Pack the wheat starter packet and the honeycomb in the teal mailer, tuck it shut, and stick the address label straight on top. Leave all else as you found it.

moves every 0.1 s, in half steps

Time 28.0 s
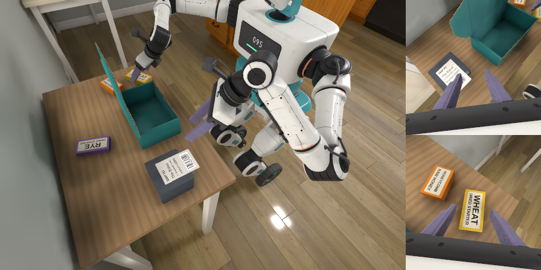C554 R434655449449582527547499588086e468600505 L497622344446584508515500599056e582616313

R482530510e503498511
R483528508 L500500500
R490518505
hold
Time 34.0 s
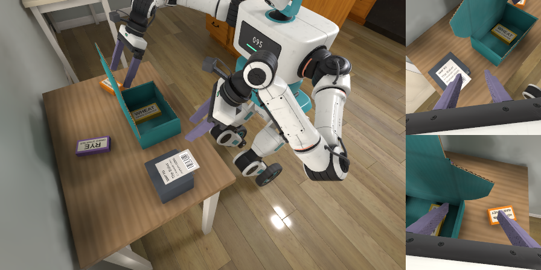C554 R424633417455582465442503581123e470593510 L497622344446584508515500599056e582616313

R443528575500482500500
R446538573502480501500
R452548571501476503500
R459556564501474503500
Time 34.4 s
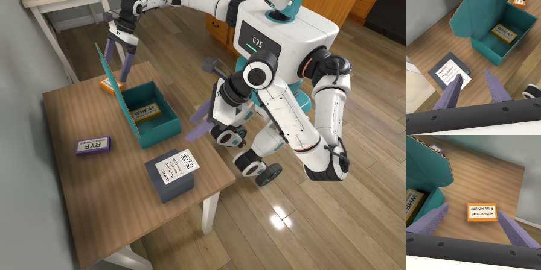C554 R413642433461582458429502570123e475599524 L497622344446584508515500599056e582616313

R469554551502476504500
R479544534502480504500
R490526517502488501500
hold
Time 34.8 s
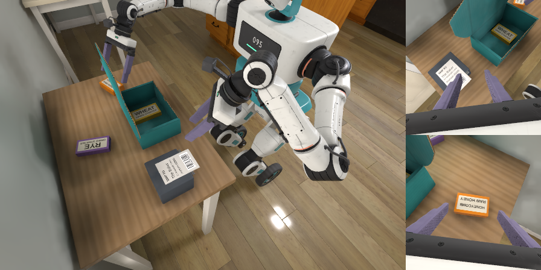C554 R409650439465582454421500561123e477603529 L497622344446584508515500599056e582616313

hold
hold
hold
hold
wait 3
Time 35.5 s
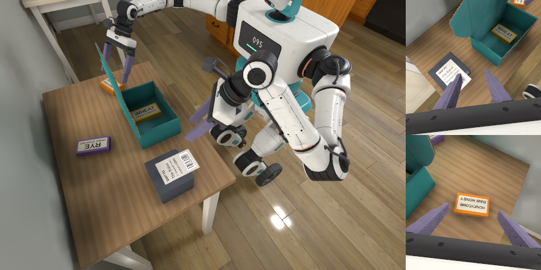C554 R409650439465582455421500561123e477603529 L497622344446584508515500599056e582616313

R496510488
R493520477500502500500
R488530477e486500480
R485532482
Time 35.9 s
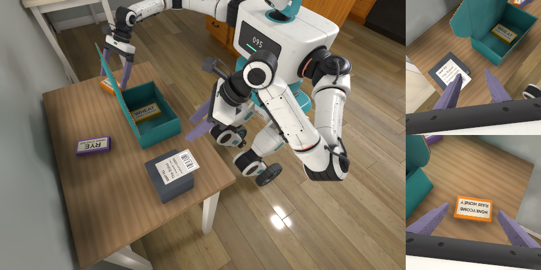C554 R407655435465582455421500562123e475603526 L497622344446584508515500599056e582616313

R484530483
R489530484
R494518491
hold
